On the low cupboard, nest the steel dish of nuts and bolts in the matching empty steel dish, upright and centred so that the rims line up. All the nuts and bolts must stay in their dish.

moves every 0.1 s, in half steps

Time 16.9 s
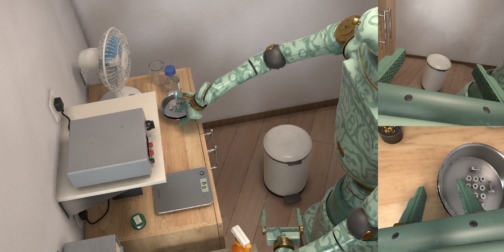C549 R444851568436575517486468594050e545786579 L537864460507509599600495493110e590816417

R524464493
R539444490
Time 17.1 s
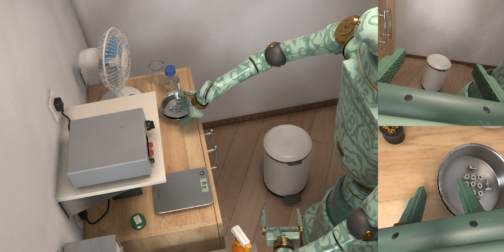C549 R446849568436575517487468594050e547786583 L537864460507509599600495493110e590816417

R550430488
R556426486
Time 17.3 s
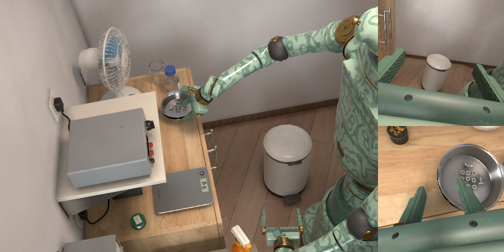C549 R452840567436575517487468594050e551785590 L537864460507509599600495493110e590816417

R557430484
R547444488
